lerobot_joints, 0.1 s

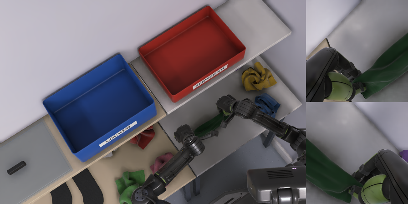R joints 20 24 -24 110 19 -85 23, 484 -179 49, -5 -2 -100, 99 13 -5, 0, tips 16 38 124, 22 54 127, 2 48 125, -13 47 122, -28 49 109. L joints 65 25 -89 104 31 -76 77, 477 26 51, -4 1 -100, -99 14 4, 0, tips 17 -39 125, 21 -54 127, 4 -53 126, -13 -47 121, -28 -49 110. Torso joints 426. Base. Camera -11 321 1932, 36 -13 -92, -55 -83 -10
{"right_j1.pos": 20.0, "right_j2.pos": 24.4, "right_j3.pos": -24.3, "right_j4.pos": 110.2, "right_j5.pos": 18.6, "right_j6.pos": -84.8, "right_j7.pos": 23.0, "right_grip.pos": 0, "right_thumb_x.pos": 16.0, "right_thumb_y.pos": 38.4, "right_thumb_z.pos": 124.3, "right_index_x.pos": 22.3, "right_index_y.pos": 53.6, "right_index_z.pos": 126.6, "right_middle_x.pos": 1.9, "right_middle_y.pos": 48.1, "right_middle_z.pos": 125.4, "right_ring_x.pos": -12.8, "right_ring_y.pos": 46.6, "right_ring_z.pos": 122.0, "right_little_x.pos": -28.1, "right_little_y.pos": 48.5, "right_little_z.pos": 109.3, "left_j1.pos": 64.8, "left_j2.pos": 25.4, "left_j3.pos": -89.0, "left_j4.pos": 103.9, "left_j5.pos": 31.4, "left_j6.pos": -75.9, "left_j7.pos": 76.6, "left_grip.pos": 0, "left_thumb_x.pos": 16.7, "left_thumb_y.pos": -39.3, "left_thumb_z.pos": 125.4, "left_index_x.pos": 21.2, "left_index_y.pos": -54.2, "left_index_z.pos": 126.6, "left_middle_x.pos": 4.3, "left_middle_y.pos": -53.1, "left_middle_z.pos": 126.5, "left_ring_x.pos": -12.9, "left_ring_y.pos": -47.1, "left_ring_z.pos": 121.2, "left_little_x.pos": -28.1, "left_little_y.pos": -49.0, "left_little_z.pos": 109.6, "t1.pos": 426.3, "forward.pos": 0.0, "left.pos": 0.0, "turn_left.pos": 0.0}

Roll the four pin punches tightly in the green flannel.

{"right_j1.pos": 20.2, "right_j2.pos": 24.4, "right_j3.pos": -24.3, "right_j4.pos": 110.3, "right_j5.pos": 18.6, "right_j6.pos": -85.0, "right_j7.pos": 23.0, "right_grip.pos": 0, "right_thumb_x.pos": 20.1, "right_thumb_y.pos": 74.6, "right_thumb_z.pos": 104.9, "right_index_x.pos": 18.3, "right_index_y.pos": 28.3, "right_index_z.pos": 114.2, "right_middle_x.pos": 4.6, "right_middle_y.pos": 39.3, "right_middle_z.pos": 120.1, "right_ring_x.pos": -12.8, "right_ring_y.pos": 47.1, "right_ring_z.pos": 121.9, "right_little_x.pos": -27.9, "right_little_y.pos": 49.2, "right_little_z.pos": 109.3, "left_j1.pos": 64.9, "left_j2.pos": 25.6, "left_j3.pos": -88.9, "left_j4.pos": 104.1, "left_j5.pos": 31.5, "left_j6.pos": -76.0, "left_j7.pos": 76.5, "left_grip.pos": 0, "left_thumb_x.pos": 20.5, "left_thumb_y.pos": -79.4, "left_thumb_z.pos": 103.7, "left_index_x.pos": 18.9, "left_index_y.pos": -30.2, "left_index_z.pos": 115.2, "left_middle_x.pos": 4.9, "left_middle_y.pos": -40.8, "left_middle_z.pos": 119.9, "left_ring_x.pos": -12.8, "left_ring_y.pos": -47.3, "left_ring_z.pos": 121.6, "left_little_x.pos": -28.0, "left_little_y.pos": -49.0, "left_little_z.pos": 109.6, "t1.pos": 426.3, "forward.pos": 0.0, "left.pos": 0.0, "turn_left.pos": 0.0}
